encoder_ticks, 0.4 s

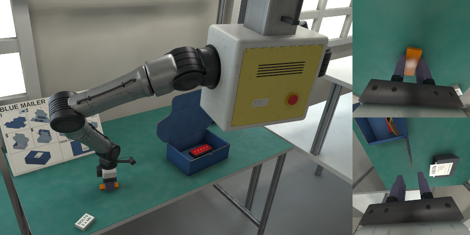R joints 91 36 -118 102 85 -63 -40, 500 -176 1069, 0 0 -100, 95 30 0, 31. L joints 34 66 -95 97 48 -40 -44, 277 426 816, 0 0 -100, -100 9 0, 27. Torso joints 542. Base. Camera -767 589 1733, 80 -34 -49, -35 -93 7
3083,2457,707,3211,3012,1330,1591,31,2431,2802,967,3151,2599,1587,1550,27,542,0,0,2048

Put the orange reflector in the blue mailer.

3084,2458,707,3211,3012,1330,1590,31,2451,2831,992,3263,2580,1502,1619,21,542,0,0,2048
